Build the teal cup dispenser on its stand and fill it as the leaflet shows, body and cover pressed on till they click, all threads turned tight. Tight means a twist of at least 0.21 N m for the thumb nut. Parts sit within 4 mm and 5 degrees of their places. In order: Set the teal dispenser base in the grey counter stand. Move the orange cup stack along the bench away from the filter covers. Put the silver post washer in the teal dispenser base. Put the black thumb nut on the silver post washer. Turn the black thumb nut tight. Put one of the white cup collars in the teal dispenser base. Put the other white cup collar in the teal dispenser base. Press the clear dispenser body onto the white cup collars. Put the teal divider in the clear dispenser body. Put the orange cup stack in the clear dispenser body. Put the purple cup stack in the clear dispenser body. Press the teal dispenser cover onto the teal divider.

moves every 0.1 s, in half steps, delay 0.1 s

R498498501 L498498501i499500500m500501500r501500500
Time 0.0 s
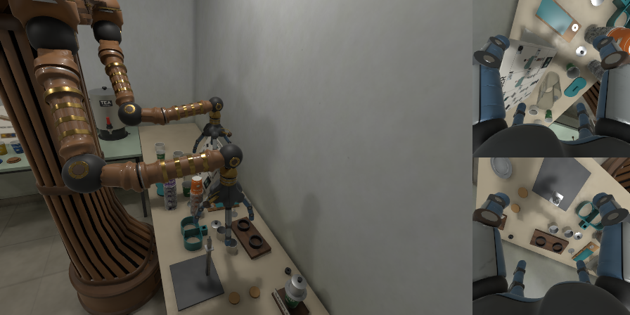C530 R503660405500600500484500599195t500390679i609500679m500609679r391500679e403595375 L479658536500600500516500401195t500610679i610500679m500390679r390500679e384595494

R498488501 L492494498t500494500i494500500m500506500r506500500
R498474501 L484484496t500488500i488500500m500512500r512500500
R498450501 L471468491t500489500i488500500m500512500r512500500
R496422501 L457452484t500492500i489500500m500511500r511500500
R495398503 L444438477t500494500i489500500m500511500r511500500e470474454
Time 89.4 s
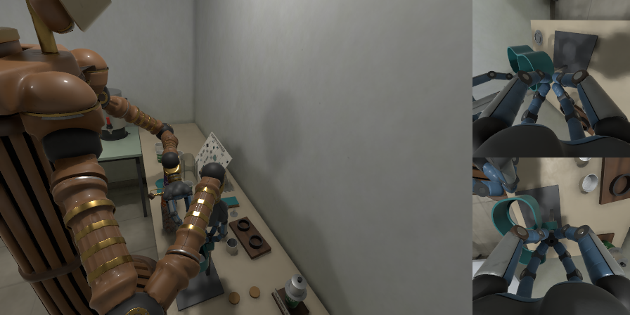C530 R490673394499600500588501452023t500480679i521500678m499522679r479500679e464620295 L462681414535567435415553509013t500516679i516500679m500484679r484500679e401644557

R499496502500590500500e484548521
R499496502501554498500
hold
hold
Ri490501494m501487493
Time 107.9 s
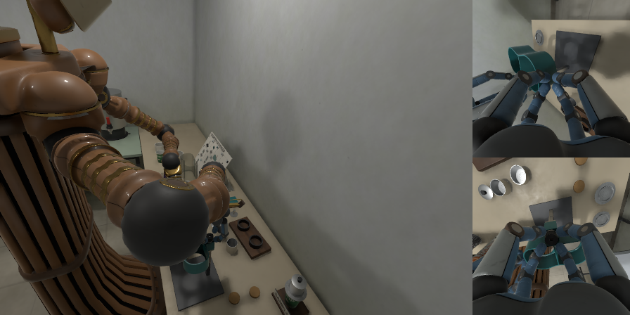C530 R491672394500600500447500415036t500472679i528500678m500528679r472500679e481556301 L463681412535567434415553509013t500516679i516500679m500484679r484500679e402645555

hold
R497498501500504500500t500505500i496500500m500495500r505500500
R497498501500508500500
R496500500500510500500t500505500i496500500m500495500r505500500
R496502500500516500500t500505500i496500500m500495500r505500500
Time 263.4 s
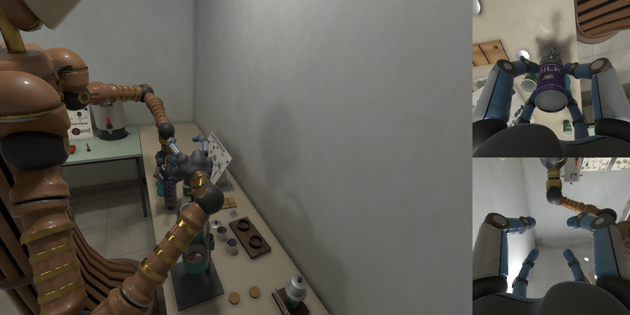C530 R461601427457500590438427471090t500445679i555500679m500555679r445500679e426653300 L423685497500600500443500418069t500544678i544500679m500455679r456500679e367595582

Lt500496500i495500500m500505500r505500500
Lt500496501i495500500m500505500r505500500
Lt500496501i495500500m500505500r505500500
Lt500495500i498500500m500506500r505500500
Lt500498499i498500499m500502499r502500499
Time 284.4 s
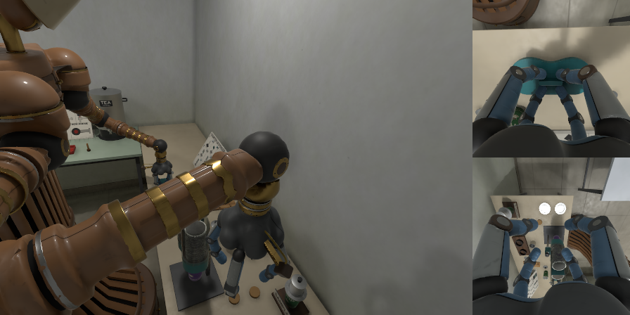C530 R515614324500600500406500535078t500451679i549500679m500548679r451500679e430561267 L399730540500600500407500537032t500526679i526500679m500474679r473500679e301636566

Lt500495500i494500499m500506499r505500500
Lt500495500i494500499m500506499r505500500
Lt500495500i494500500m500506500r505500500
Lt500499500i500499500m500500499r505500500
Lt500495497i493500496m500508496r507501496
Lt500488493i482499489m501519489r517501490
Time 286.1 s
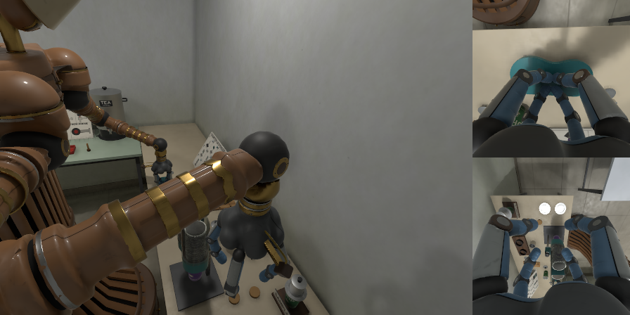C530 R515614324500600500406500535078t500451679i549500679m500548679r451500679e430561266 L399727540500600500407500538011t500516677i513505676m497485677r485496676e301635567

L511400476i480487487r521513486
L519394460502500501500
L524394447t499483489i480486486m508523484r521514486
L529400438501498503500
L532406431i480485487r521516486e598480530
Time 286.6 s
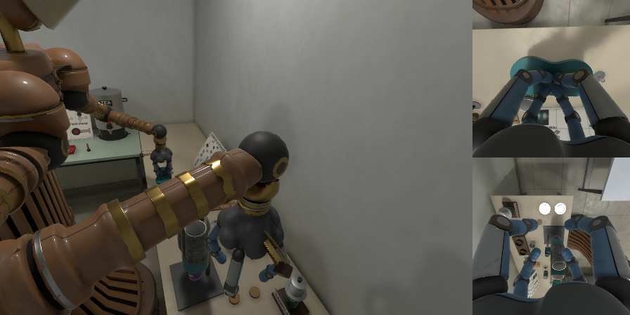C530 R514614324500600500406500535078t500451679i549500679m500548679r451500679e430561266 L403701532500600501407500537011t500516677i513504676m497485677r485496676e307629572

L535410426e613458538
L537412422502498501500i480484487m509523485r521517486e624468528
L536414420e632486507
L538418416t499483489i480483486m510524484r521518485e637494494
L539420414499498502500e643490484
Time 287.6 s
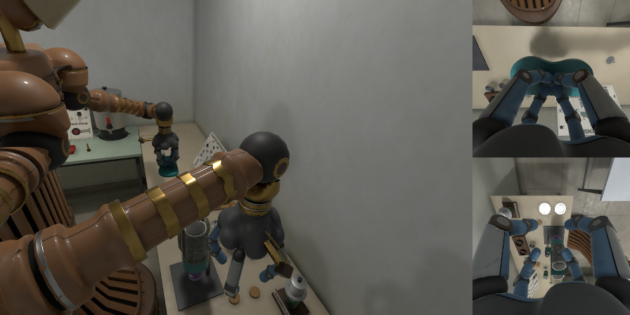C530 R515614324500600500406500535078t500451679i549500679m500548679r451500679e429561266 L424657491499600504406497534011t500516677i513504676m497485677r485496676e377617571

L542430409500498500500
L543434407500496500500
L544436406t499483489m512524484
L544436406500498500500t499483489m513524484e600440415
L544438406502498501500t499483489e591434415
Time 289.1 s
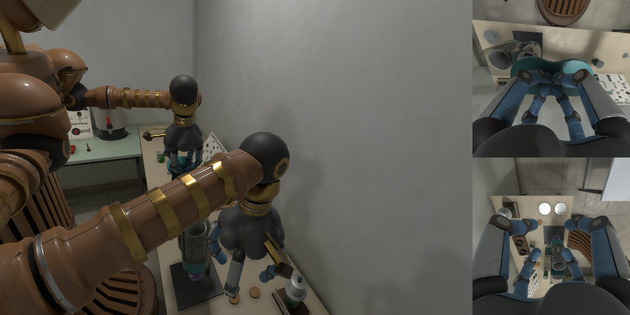C530 R515614324500600500406500535078t500451679i549500679m500548679r451500679e429561266 L464609410494599509404492527011t500516677i514504676m498485677r485496676e443573499

L547510405500498496500t498482488e497404408
L542536414t498482488e499462409
L530554444t498482488e504512438
L516564475t498482488m516524483e505534473
L504554497t498482488e505530496
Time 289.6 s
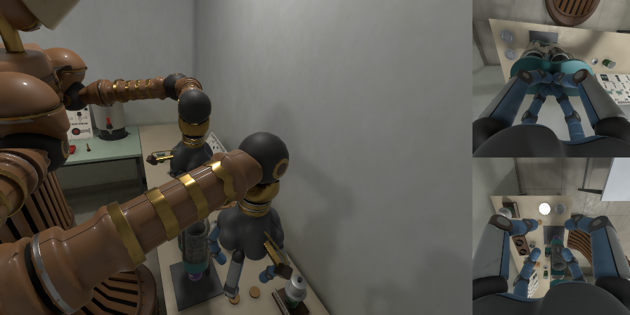C530 R514614324500600500406500535078t500451679i549500679m500548679r451500679e429560266 L475614385495599511404492526011t500516677i514504676m498485677r485496676e443556476

L497536505t498482488
L497514505t498482488
Lt498482488
L496500500t498482488
Lt498482488
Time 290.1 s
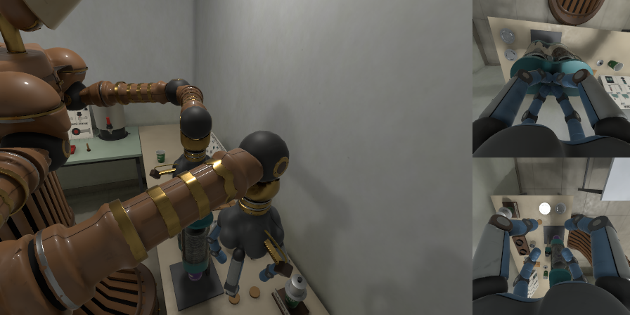C530 R515613325500600500406500535078t500451679i549500679m500548679r451500679e429560266 L476623385496599509404494526011t500516677i514504676m498485677r485496676e444560476

Lt498482488
Lt498482488
Lt498482488
Lt498482488
Lt498482488
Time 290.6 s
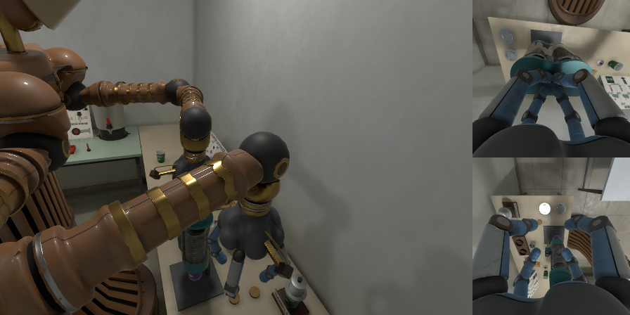C530 R515614324500600500406500535078t500451679i549500679m500548679r451500679e429560266 L476623385496599509404494526011t500516677i514504676m498485677r485496676e444560477

Lt498482488
Lt498482488
Lt498482488
Lt498482488
Lt498482488
Lt498482488
Lt498482488
Lt498482488
L496504500502500501500t497482488
L496508500t497481488
L496510500502502501500t497481488
L496508500t497481488i479482486
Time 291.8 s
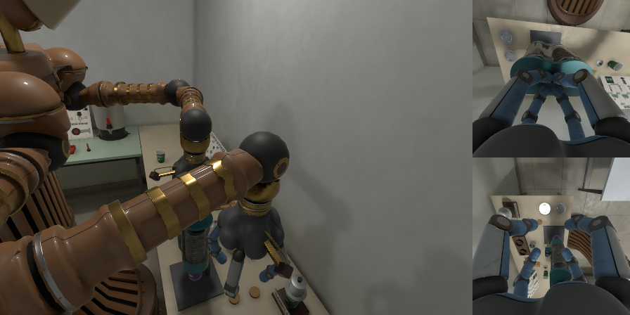C530 R515614324500600500406500535078t500451679i549500679m500548679r451500679e429560266 L476624384495599510404493526011t500516677i514504676m498485677r485496676e444561476

L496508500t497481488
L496508500503502499500t497481488
L496510500t497481487
L496510500t497481487
L496510503t497481487
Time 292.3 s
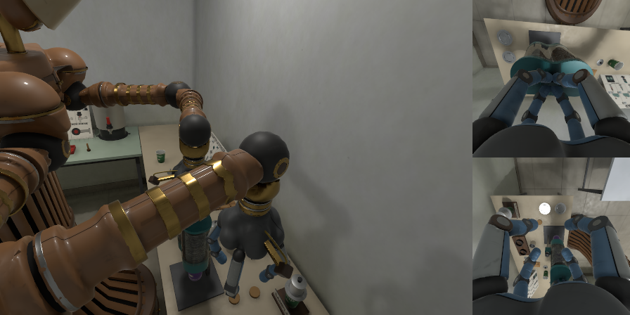C530 R515614324500600500406500535078t500451679i549500679m500548679r451500679e429560266 L476627384495599512404492528011t500516677i514504676m498485677r485496676e444562474

L496508503t497481487
L496508503t497481487
L496506503t497481487
L495504504t497481487
L494502508t497481487
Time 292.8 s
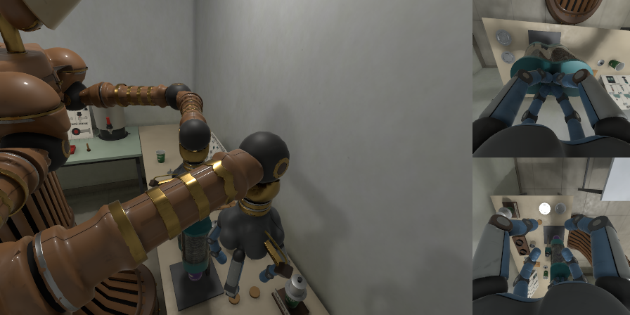C530 R515614324500600500406500535078t500451679i549500679m500548679r451500679e429560266 L476630384496599512404492528011t500516677i514504676m498485677r485496676e444564475

L493502510t497481487
L493502510498500499500t497481487
L494504508496500498500t497481487
L494504506493500496500t497481487m516525482e500504516
L493504505490500497500t497481487e500502521
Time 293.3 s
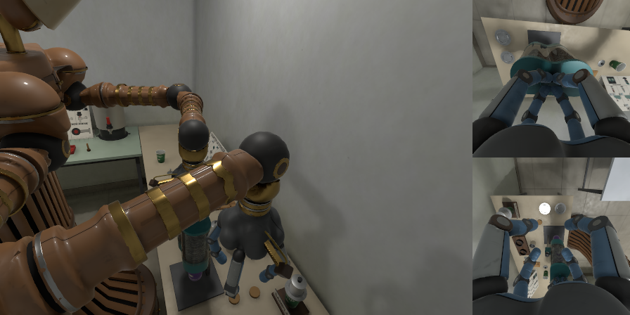C530 R515614324500600500406500535078t500451679i549500679m500548679r451500679e429560266 L475632386496599511404493528011t500516677i514504676m498485677r485496676e444565478

L495504504490500497500t497481487
L495504504493500496500t497481487
L495504502495500497500t497481487
L496504500494500499500t497481487i479482485
L496504498t497481487
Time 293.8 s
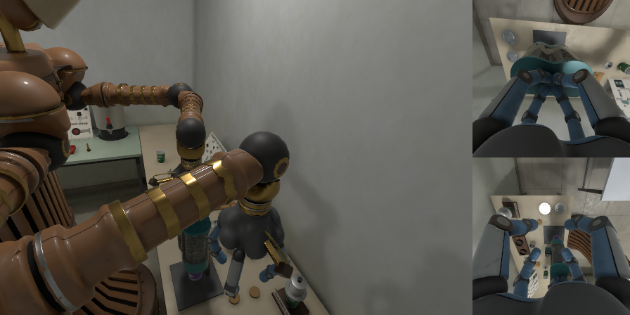C530 R515614324500600500406500535078t500451679i549500679m500548679r451500679e429560266 L475633386500600504404499528011t500516677i514504676m498485677r485496676e444566484

L496504498t497481487
L496504498498500499500t497481487
Lt497481487
Lt497481487
Lt497481487
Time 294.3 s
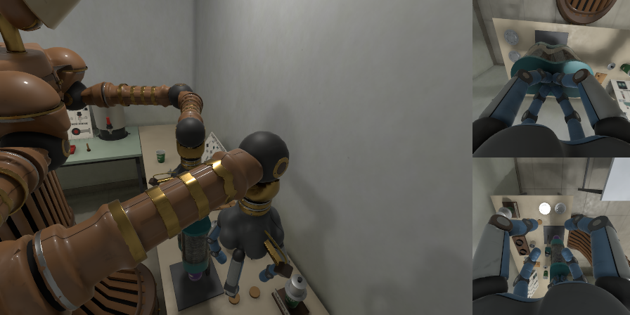C530 R515614325500600500406500535078t500451679i549500679m500548679r451500679e429560266 L475633386501600502404500528011t500516677i514504676m498485677r485496676e444567485

L496506498t497481487
L496508498t497481487
L496512498t497481487
L496516498t497481487
L496520498t497481488
L495520497t500484491i478496486m502524485r522504486
L495520497
L495524497
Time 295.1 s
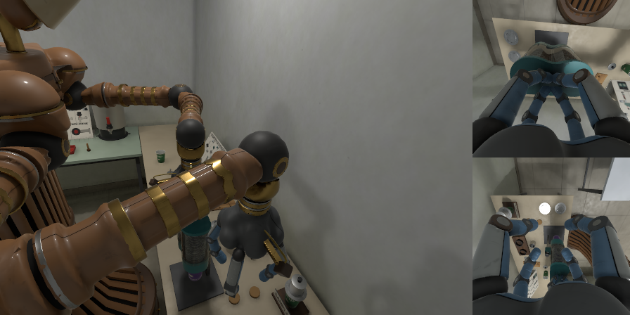C530 R514613325500600500406500535078t500451679i549500679m500548679r451500679e429560266 L475635387501600501404500528011t500515676i513505675m497485676r485495676e444568485

L498498499
L496498498
hold
hold
hold
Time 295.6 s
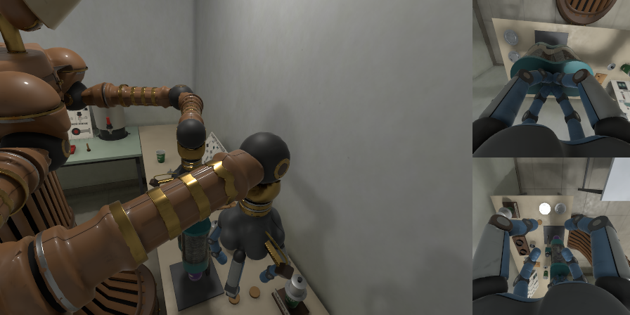C530 R515614324500600500406500535078t500451679i549500679m500548679r451500679e429560266 L475634386500600501404500528011t500516677i512506675m496486676r484496676e444568485

hold
hold
L495498497
L495494497
hold
hold
hold
L496498500
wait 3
Lt500490494i487496492m502515491r514503492
L496498500t500498499i498499499m500503499r503500499
Lt500501500i501500500m500499500r499500500
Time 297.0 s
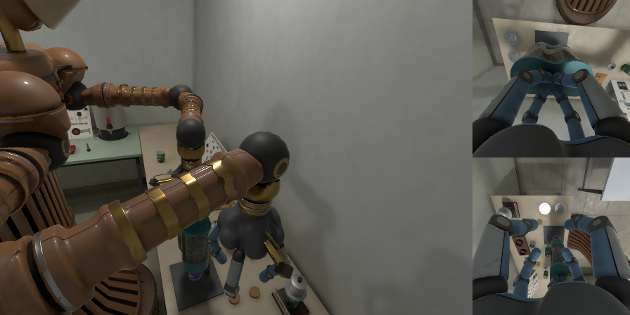C530 R515614324500600500406500535078t500451679i549500679m500548679r451500679e429560266 L475634386501600501404500528013t500517678i513506676m496484677r483495677e444568486

Lt500501500i501500500m500499500r499500500
Lt500502499i502500499m501499499r499501499
Lt500502499i502500499m501498499r498501499
Lt500509500i511498501m502491500r492503500
Lt500512502i515496503m504485501r485505502
Li513496503m503487502r485505503
Lt500506501i508497502m502493502r493503502
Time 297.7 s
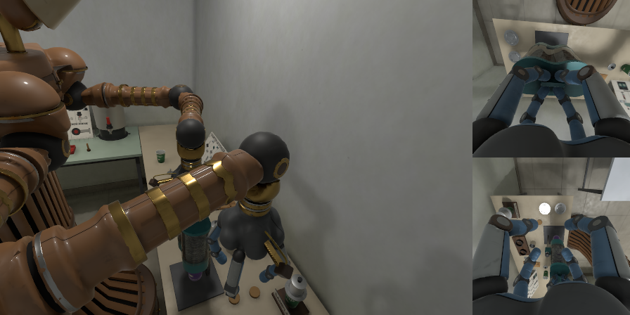C530 R515614324500600500406500535078t500451679i549500679m500548679r451500679e429560266 L475634386500600501404500528031t500526678i523504676m498475677r475497677e444568486

Lt500504501i504498501r499501501
Lt500504501
L497498501i502499501
L496496500i502499501
L496494498
L496492500t500499500
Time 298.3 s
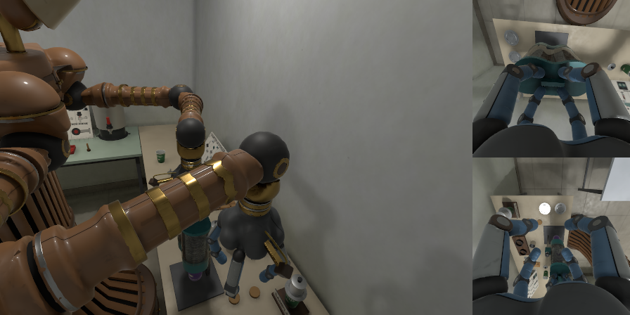C530 R515614324500600500406500535078t500451679i549500679m500548679r451500679e429560266 L475634386500600501404500528045t500533679i532500679m500468679r468500679e444568486

L497490501i500500499
L497490501i499500500
L497492501
hold
hold
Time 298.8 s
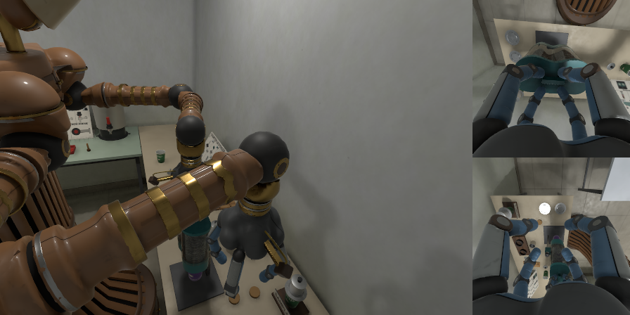C530 R515614324500600500406500535078t500451679i549500679m500548679r451500679e429560266 L475632386500600501404500528044t500532679i532500679m500468679r468500679e444567485

L495486502
L494472503
L488454514
L479440527e495470522
L459440551e492466545
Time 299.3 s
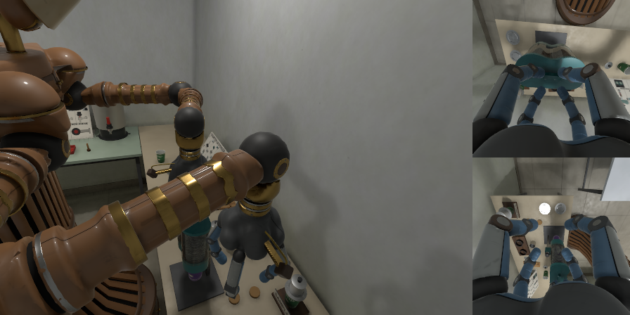C530 R515614324500600500406500535078t500451679i549500679m500548679r451500679e429560266 L474627387501600501404500528044t500532679i531500679m500468679r468500679e444564486

L442452571e487476570
L435462583e483484582
L433468587e480484580
L434476585e477492581
L437484580e476498574
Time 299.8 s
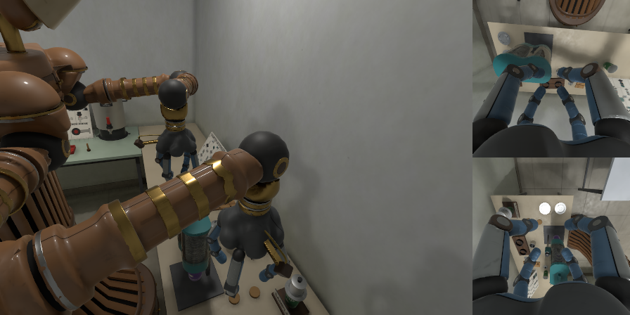C530 R515613325500600500406500535078t500451679i549500679m500548679r451500679e429560266 L460614405502600501404502528044t500532679i531500679m500468679r468500679e440557507

L445494568e478502563
L455502555e482504547
L469508536
L483512518
L492508507
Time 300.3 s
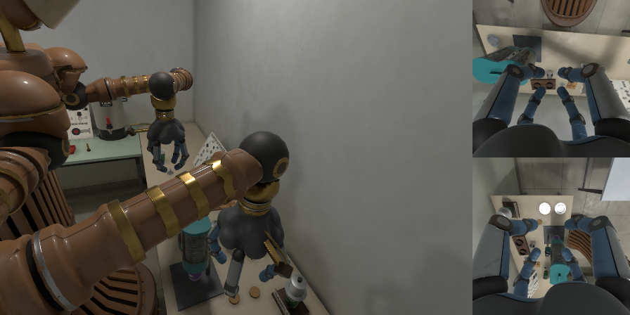C530 R514613324500600500406500535078t500451679i549500679m500548679r451500679e429560266 L447613422501600501404501528044t500532679i531500679m500468679r468500679e433557524

hold
hold
hold
hold
hold
L497500501
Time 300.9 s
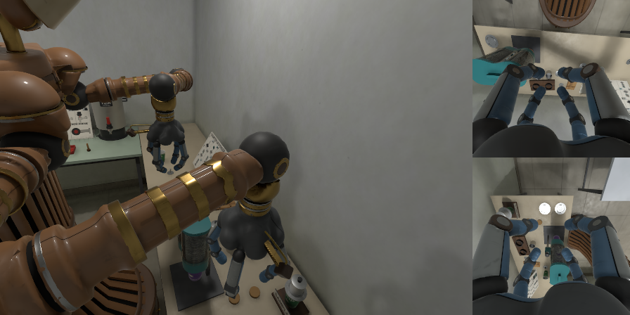C530 R515614324500600500406500535078t500451679i549500679m500548679r451500679e429560266 L447614422500600501404500528044t500532679i531500679m500468679r468500679e433558524

hold
hold
hold
hold
hold
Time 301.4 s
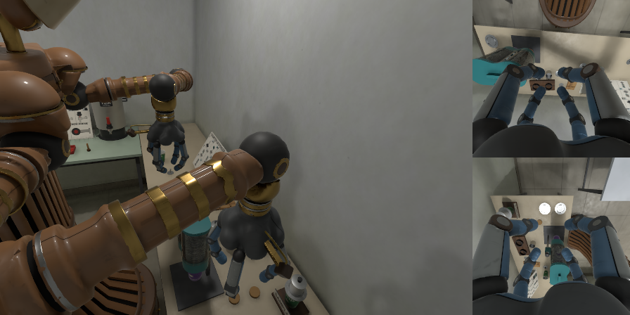C530 R515614324500600500406500535078t500451679i549500679m500548679r451500679e429560266 L447614422500600501404500528044t500532679i531500679m500468679r468500679e433558524

hold
hold
hold
hold
hold
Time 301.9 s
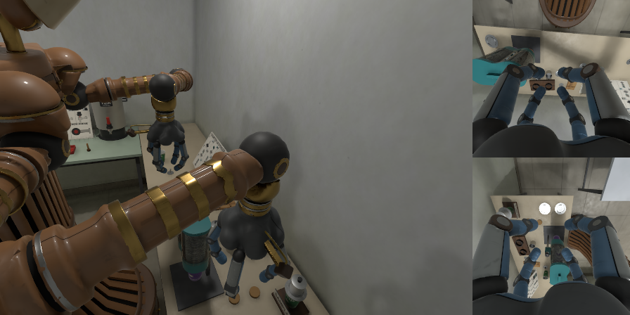C530 R515614324500600500406500535078t500451679i549500679m500548679r451500679e429560266 L447614422500600501404500528044t500532679i531500679m500468679r468500679e433558524

done
